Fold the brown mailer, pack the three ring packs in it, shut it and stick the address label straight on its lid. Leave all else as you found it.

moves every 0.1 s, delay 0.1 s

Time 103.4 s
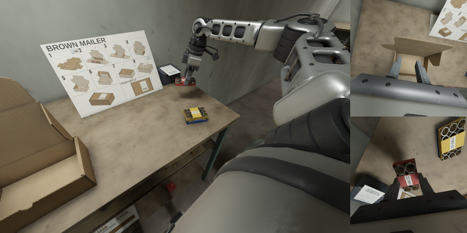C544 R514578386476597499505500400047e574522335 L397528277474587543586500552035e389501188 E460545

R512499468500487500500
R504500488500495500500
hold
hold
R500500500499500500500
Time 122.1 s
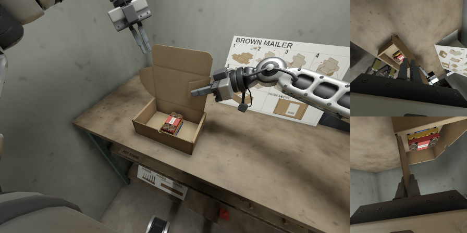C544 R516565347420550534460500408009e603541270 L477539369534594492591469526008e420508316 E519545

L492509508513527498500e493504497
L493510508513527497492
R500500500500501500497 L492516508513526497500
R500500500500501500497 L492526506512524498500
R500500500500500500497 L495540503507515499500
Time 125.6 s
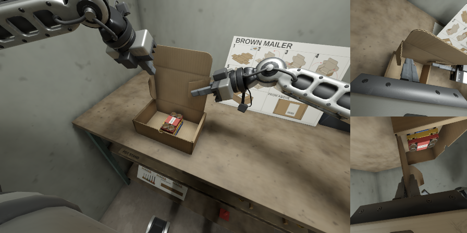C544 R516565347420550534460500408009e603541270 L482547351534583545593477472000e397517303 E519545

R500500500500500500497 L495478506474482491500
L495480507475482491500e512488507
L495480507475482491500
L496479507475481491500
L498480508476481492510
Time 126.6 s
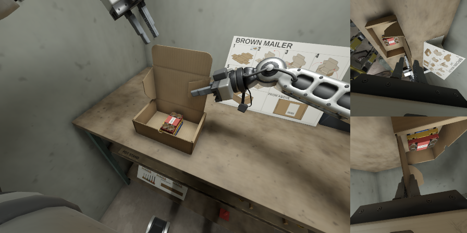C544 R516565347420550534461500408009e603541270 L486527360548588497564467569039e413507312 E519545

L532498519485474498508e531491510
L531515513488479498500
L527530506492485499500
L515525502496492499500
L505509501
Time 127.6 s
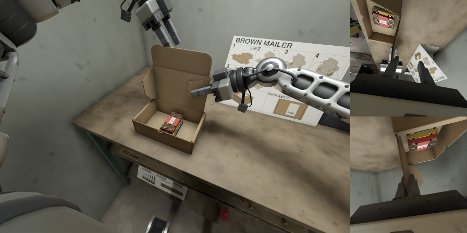C544 R516565347420550534461500408009e603541270 L500535363550587493535488593049e425507317 E519545

L491508478495505505500
L491514479494505506500
L492518482494504507500
L493522485494504507500
R502499503498503501517 L494525489495504506500
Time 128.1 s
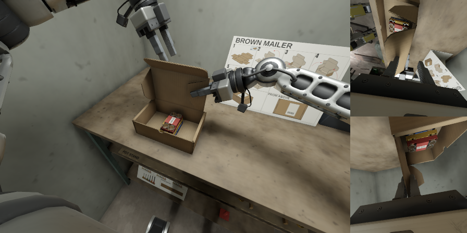C544 R516565346420550533462501407009e603541271 L496540354541590483542498591049e422508317 E519545

R500499500 L494527492495503506500e501505502
R497500495499503501526 L494526497496502505500e503504503
R495500493500503501500 L497518500498502503500
R497499492500502500500 L498510501
R511495489 L499504501
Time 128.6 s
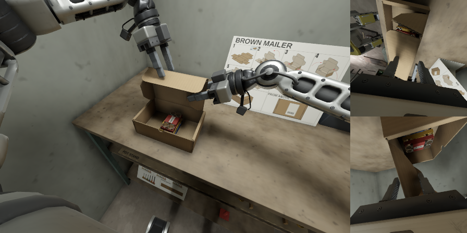C544 R515565344421549536458500409050e604540269 L494550351533591474546508589050e423510318 E519545

R526491486500501500500e521493479
R534489484
R534489482 L499503500
R532489479 L496507494503499501500
R529489476 L492511487506498501500
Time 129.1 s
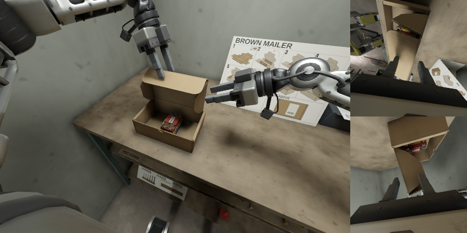C544 R529560336422549537457500410050e614537259 L494550351533591475546508589050e423511318 E519545

R527489473 L490514483508497501500
R524491474 L491514484508497500500
R514495484 L494510491505499500500
R504498495
hold
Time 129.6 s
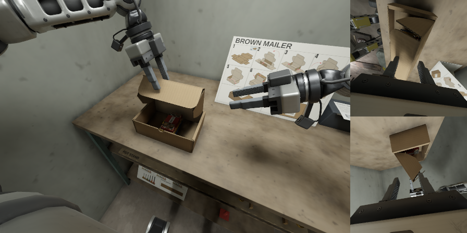C544 R541555324422549537457500410050e623536244 L491555343533593486543499590050e412512313 E519545

R500500501
L499504501502499500500
L496510497507496500500
L493516492511494499500
L492519489514494499500
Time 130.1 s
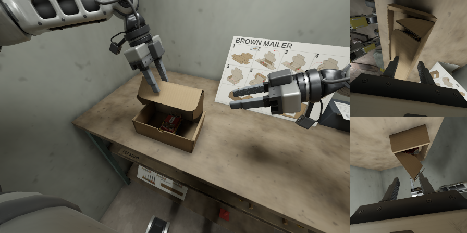C544 R541555324421549537457500410050e623536244 L490557342534594492539493592050e410512312 E519545

L492520489514494499500
L494520490514495499500
L494521490514496499500
L495522491514496499500
L496523492513497500500
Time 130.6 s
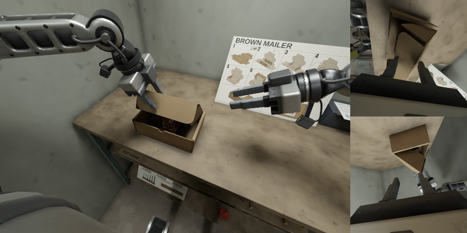C544 R541555324421549537457500410050e623536244 L486567336536591519530469590051e399516304 E519545

L497523493509498502500
L497524494502500506504e505500505
L497521494490502512500e518492515
L497516494481504516514e527489521
L496515488477504515500e527493520
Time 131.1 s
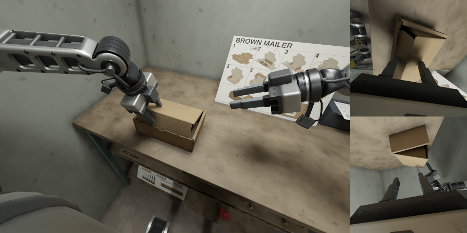C544 R541555324421550537457500410050e623536244 L484577331524595521534472590068e399517305 E519545

L495515485480503512500e521497515
L496514488487502508500
L498512495494501504500
L499507498
hold
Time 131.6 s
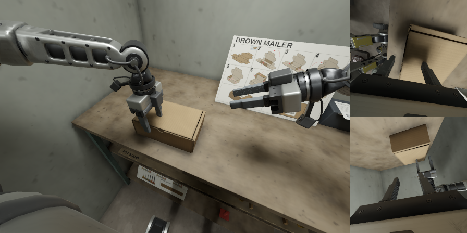C544 R541555324421550537457500410050e623536244 L483583327509599496540500592069e409516312 E519545

hold
hold
L500486501
L500471501
L500464501
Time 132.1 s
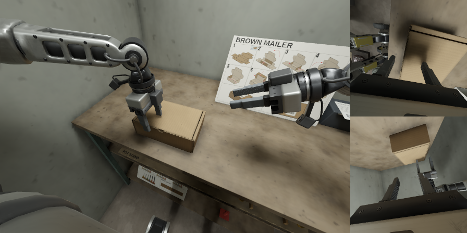C545 R541555324421550537457500410050e623536244 L483580327509599496540500592069e408515311 E519545

L500468500
L500480500
hold
hold
hold
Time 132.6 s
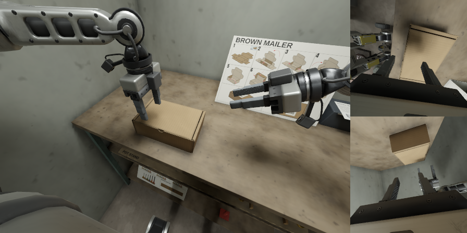C544 R541555324421550537457500410050e623536244 L482569327509599496540500592069e408511310 E519545

hold
B499500499
B490500489
B477500474
B468501463
B469501465
B482501479
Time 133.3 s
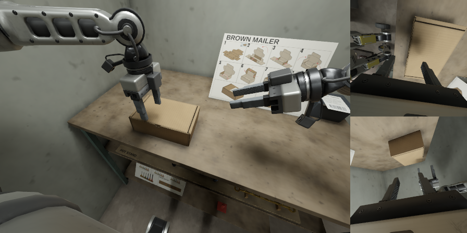C544 R541555324421550537457500410050e623536244 L482569327509599496540500592069e408511310 E519545

hold
hold
hold
hold
hold
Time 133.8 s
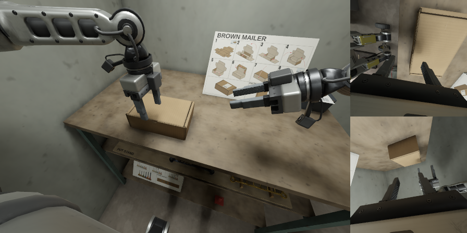C545 R541555324421550537457500410050e623536243 L482569327509599496540500592069e408511310 E519545

hold
E496500
E477500
E447500
E413500
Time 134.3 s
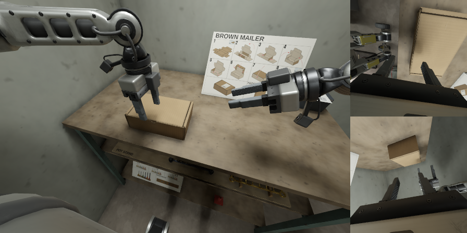C544 R539555325421550535460500409050e623536247 L480569326509599496538500593069e406511308 E517545

E386500
E373500
E377500
E396500
E429500
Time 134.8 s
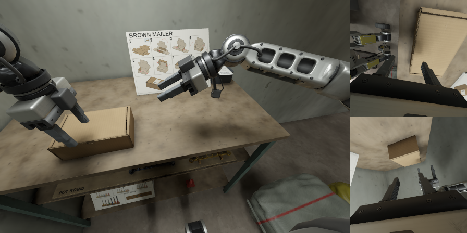C545 R482555331414550487514500401050e595536309 L432569301510599502483500598069e379511245 E485545

hold
hold
hold
hold
hold
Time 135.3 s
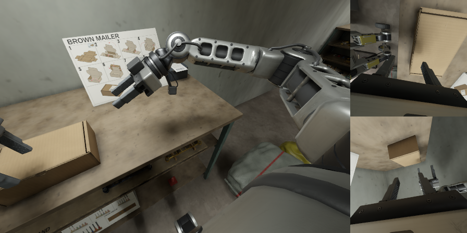C545 R458555323420550467538500408050e573536330 L417569282509599504459500591069e380511215 E471545

hold
R502500504501500500500
R514503521508503502500
R526505541515506504497
R533506550519507504500
R533506551520507504500
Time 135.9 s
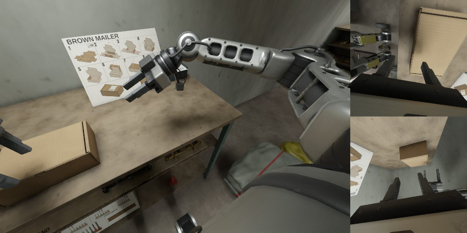C545 R468557338416551482531519407047e582537326 L417569282509599504459500591069e379511215 E471545

R532506551520507503500
R533506551519507502500
R533506551519507501500
R533506551520507500497
R533506551520507499500
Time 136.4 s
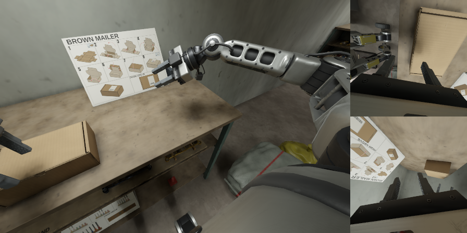C545 R484559362413549508520549415047e591538320 L417569282509599504459500591069e380511215 E471545

R533506551520507499500e509499493
R532506551520508498500e506500495
R532506551519508497500e503502497
R532506551519508496500e500502500
R533506551519508496500e498506501
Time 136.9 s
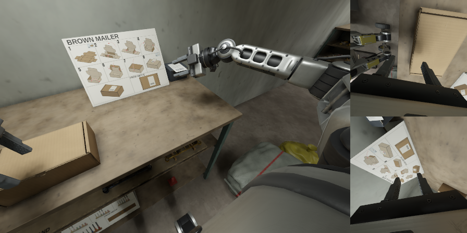C544 R501563390418544537512576437044e596539317 L417569282509599504459500591069e380511215 E471545

R533506551519508495500e495508503
R533507551518509494500
R532506551518509493500
R530505547517509493500
R519503529511506496500
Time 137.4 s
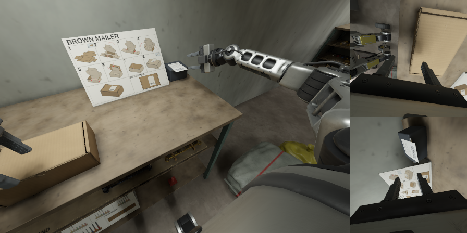C545 R519566417430535562514592464044e592543319 L417569282509599504459500591069e380511215 E471545

R506501510
R500500501
hold
R498503501
R491517506500499500500
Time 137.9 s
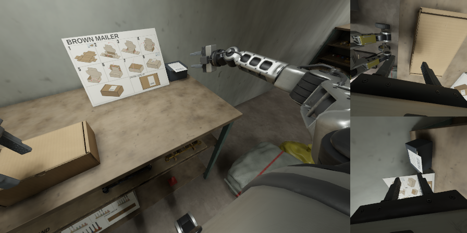C545 R522567422433532567515594469044e590545320 L417569282509599504459500591069e380511215 E471545

R484531511
R480536515499498500500
R481529516
R482518516
R484508515
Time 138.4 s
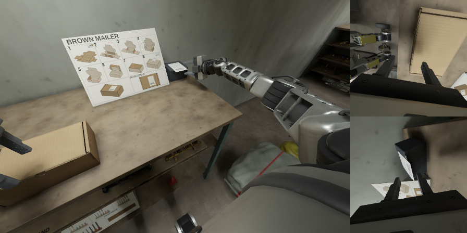C545 R514581429432533565515594469044e576554325 L417569282509599504459500591069e380511215 E471545

R490501509
R496500503
hold
R500500500500500500478
hold
hold
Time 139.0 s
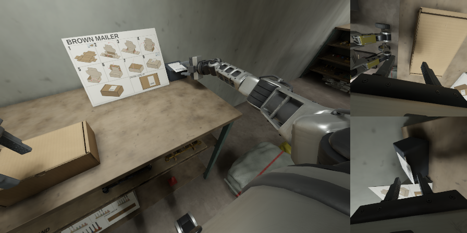C545 R510582432432533565515594469044e567555328 L417569282509599504459500591069e380511215 E471545

hold
hold
hold
hold
hold
R500500500500500500478
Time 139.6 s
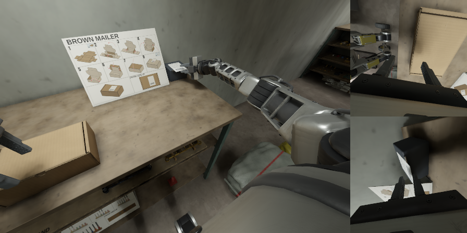C545 R510582432432533565515594469022e567555328 L417569282509599504459500591069e380511215 E471545

hold
R500500500
hold
R500500500500500500500
hold
hold
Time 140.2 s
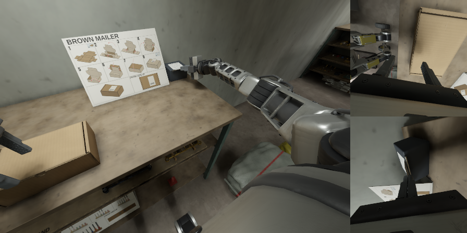C545 R510582432432532565515594470000e567555328 L417569282509599504459500591069e380511215 E471545

E508500
E530500
E563500
E597500
E622500
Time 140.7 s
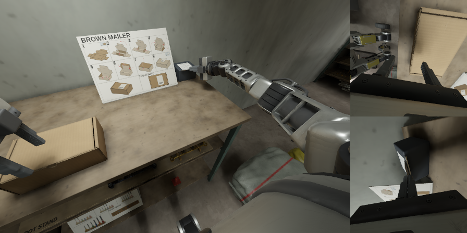C545 R531582430439532572512594468000e577555320 L423569290510599503469500595069e379511228 E477545

E633500
E629500
E609500
E576500
hold
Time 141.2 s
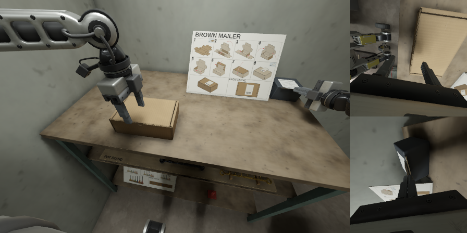C545 R647582370496532595490594467000e616555255 L476569325510599497533500594069e402511303 E515545

hold
hold
hold
hold
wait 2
R500496493 L478500510
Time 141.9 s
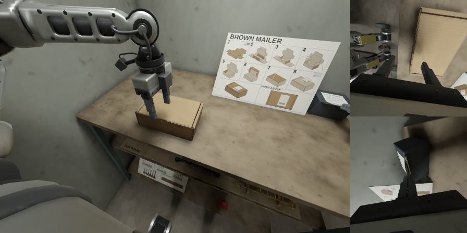C545 R665582348509532594486594469000e618555238 L490569328509599495547500589069e414511317 E523545

R499490486 L455500519
R498480482 L444500522
R497473485 L446499522
R492469487 L447500523
R483468488499500500500 L450500521
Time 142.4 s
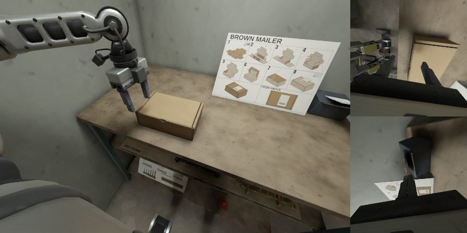C545 R665574342510532594486594469000e623551228 L469569337510599495547500589069e399518307 E523545

R468477490 L468500513
R455490492499499501500 L489500505
R451498494e505476482
R455498496499499501500e503482489 Le500497500
R458498498498499501500e500498493
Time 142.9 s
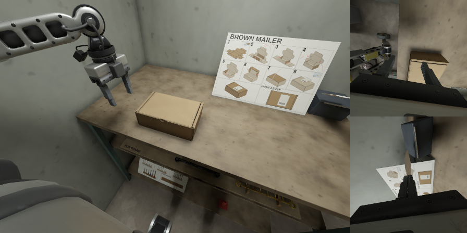C545 R647565337509534594486593467000e627538215 L455569343509599495547500588069e393522301 E523545

R456501498498499502500e499510495
R448501499e499512499
R440499500498500501500e499511503
R436497501
R436498501498499501500
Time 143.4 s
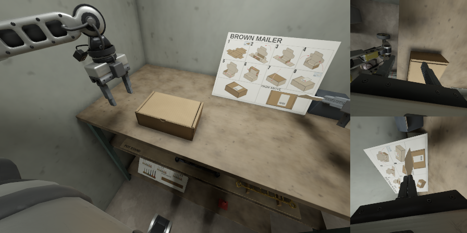C545 R620564336507537593485592464000e627541213 L455569342509599495547500589069e393521301 E523545

R436499501
R436499501498499501500
R436500501498499501500
R436499502498499501500e487513540
R436500502e482512545
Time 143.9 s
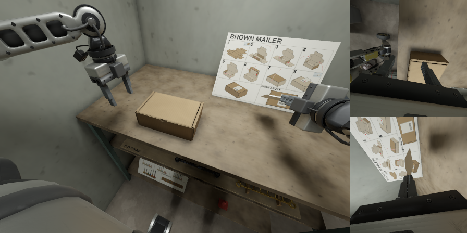C545 R585563336505540591484591461000e623549227 L455569342509599495547500589069e393522301 E523545

R436500502498499500500e479508548
R436500501498499501500e473507550
R436500501498499501500e466507550 L509499503500499499467
R436500501e462499550 L530498509499498498500
R437500502498500501500e460489549 L549498515499497498460
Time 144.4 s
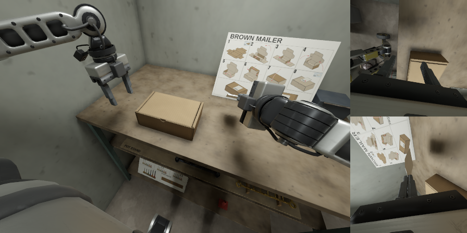C545 R550563337503543590483589458000e610554253 L456568343510599495546500589052e394521302 E523545

R437501502498499501500e455488545 L556498517499497497470
R436500501498499501500e452485541 L557497517499496496488
R435500500498499501500e450472538 L558496518499496496500
R438503502498499501500e448462533 L560497519499496496500
R446511507498499501500e452465524 L561497519498496496500
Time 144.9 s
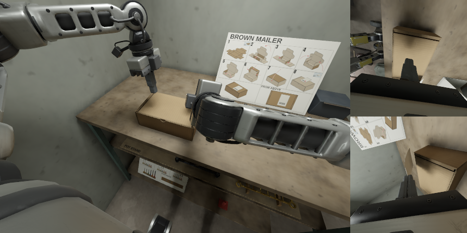C545 R513563338502546589482587455000e580541280 L488567353515599493540500592000e421513321 E523545

R459515509e460476515 L552497516499497497500
R479510505e480489506 L529498509500498498500e526497507
R494503501
hold
hold
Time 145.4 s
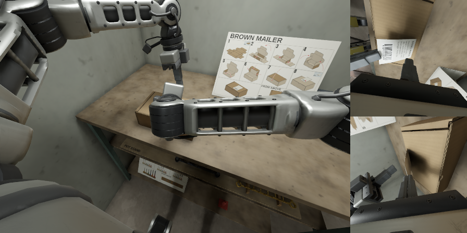C545 R498567340501547588481587454000e569535284 L506566358519598492536500593000e433512325 E523545

hold
hold
R500500501 L500500501
hold
R501500501
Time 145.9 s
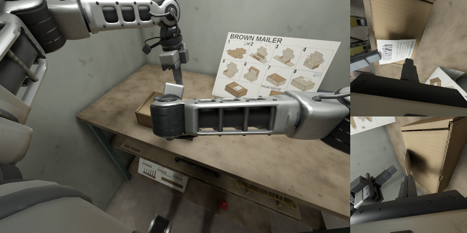C545 R499567341501547588481587454000e569535284 L505566358520598493536500593000e433512325 E523545

hold
hold
R500508498e500497500
R500516496e497493501 L500502500
R499519494e496497501 L499512498
